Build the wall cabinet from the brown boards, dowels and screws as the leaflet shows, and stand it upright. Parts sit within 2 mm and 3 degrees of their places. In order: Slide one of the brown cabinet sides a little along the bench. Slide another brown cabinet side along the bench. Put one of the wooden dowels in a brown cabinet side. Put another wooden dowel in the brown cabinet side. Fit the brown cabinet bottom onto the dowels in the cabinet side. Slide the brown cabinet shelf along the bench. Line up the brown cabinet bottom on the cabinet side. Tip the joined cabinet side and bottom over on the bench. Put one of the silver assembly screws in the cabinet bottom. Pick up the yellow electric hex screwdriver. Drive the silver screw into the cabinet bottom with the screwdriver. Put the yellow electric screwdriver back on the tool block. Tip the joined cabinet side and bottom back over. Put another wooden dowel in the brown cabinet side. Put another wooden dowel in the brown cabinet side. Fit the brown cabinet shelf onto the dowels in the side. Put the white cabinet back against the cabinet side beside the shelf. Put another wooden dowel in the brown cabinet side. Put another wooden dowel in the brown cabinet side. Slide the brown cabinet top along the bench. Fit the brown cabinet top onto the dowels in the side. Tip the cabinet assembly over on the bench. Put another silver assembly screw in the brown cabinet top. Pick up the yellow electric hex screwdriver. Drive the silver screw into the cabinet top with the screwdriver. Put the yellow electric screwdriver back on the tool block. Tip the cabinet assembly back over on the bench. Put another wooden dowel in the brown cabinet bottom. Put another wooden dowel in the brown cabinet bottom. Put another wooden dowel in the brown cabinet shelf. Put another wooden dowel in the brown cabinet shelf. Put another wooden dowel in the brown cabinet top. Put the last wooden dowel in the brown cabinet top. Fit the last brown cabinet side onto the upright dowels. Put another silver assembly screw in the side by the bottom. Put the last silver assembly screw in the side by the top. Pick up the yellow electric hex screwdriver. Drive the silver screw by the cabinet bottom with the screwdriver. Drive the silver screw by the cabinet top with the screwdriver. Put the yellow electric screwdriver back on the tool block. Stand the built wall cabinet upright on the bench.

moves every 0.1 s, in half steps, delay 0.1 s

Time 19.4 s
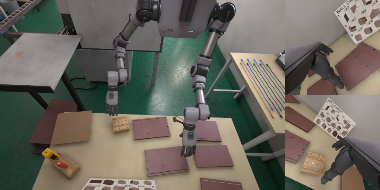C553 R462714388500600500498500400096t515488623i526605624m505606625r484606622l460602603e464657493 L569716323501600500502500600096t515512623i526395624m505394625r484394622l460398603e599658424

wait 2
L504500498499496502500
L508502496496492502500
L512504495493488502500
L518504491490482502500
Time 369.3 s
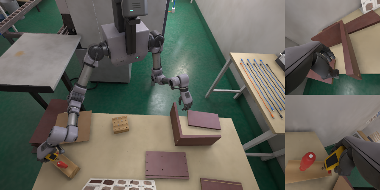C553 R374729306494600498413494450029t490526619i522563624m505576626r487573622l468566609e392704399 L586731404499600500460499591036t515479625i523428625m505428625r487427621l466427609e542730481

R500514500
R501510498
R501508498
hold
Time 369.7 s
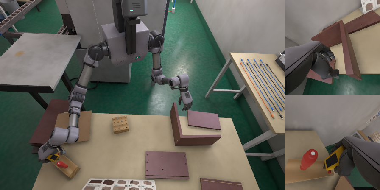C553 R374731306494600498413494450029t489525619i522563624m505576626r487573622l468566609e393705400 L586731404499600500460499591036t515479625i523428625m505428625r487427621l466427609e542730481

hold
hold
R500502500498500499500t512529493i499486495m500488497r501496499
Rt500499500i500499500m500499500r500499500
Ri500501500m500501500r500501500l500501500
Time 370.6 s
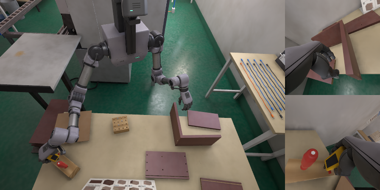C553 R374732306495600498413494450035t489522619i522566624m505578626r487575622l468567609e393705400 L586731404499600500460499591036t515479625i523428625m505428625r487427621l466427609e542730481

Rt515492504i501512501m500509500r499509500l498510500
Rt522489504i501513500m500512499r499513499l498512500
Rt526488503i501512500m500510499r499511500l498511500
Rt517491501i501509500l499505500
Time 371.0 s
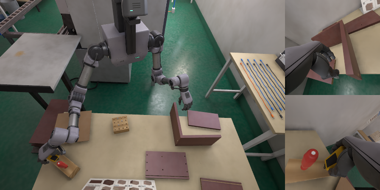C553 R374732306495600498413494450060t512510624i523580625m505590625r486588621l465581610e393705400 L586731404499600500460499591036t515479625i523428625m505428625r487427621l466427609e542730481

Rt504497500m500502500r500502500l499505500
Rt496501500i500502500m500499500r500499500
Rm500498500r500498500
Rm500497500r500497500
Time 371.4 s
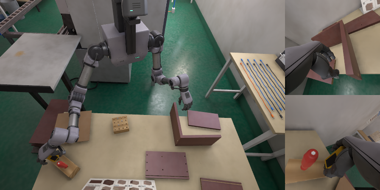C553 R374732306495600498413494450065t515508624i524585625m505591625r485589622l464586610e393705400 L586731404499600500460499591036t515479625i523428625m505428625r487427621l466427609e542730481

Rm500497500r500497500
Rm500497500r500497500
Rm500497500
Rm500497500
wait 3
R500484500
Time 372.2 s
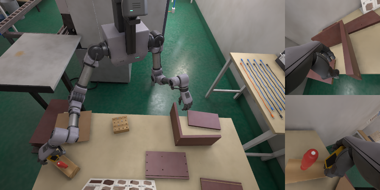C553 R374732306495600498413494450062t515508624i524585625m505586625r486586622l464586610e393705400 L586731404499600500460499591036t515479625i523428625m505428625r487427621l466427609e542730481

R500466500
R500450500
R500442500
R501438498
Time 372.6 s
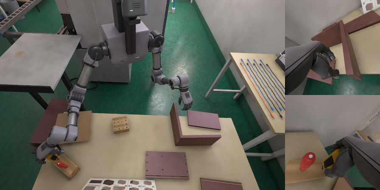C553 R374724306494600497413494450062t515508624i524585625m505586625r486586622l464586610e391702398 L586731404499600500460499591036t515479625i523428625m505428625r487427621l466427609e542730481

R501440498
R500450500
R500464500
R500480500
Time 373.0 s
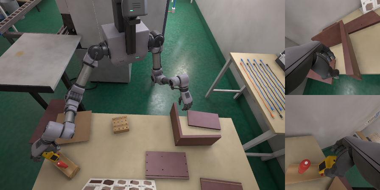C553 R374712306495600497413494450062t515508624i524585625m505586625r486586622l464586610e390699395 L586731404499600500460499591036t515479625i523428625m505428625r487427621l466427609e542730481

hold
hold
hold
B501504500
R500500500 B501511501
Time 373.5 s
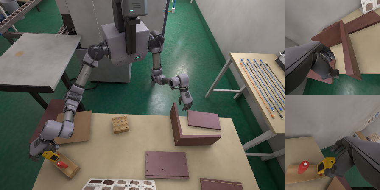C553 R374711306494600498413494450062t515508624i524585625m505586625r486586622l464586610e391698395 L586731404499600500460499591036t515479625i523428625m505428625r487427621l466427609e542730481

B502519502
B503526503
B504533503
B504540504
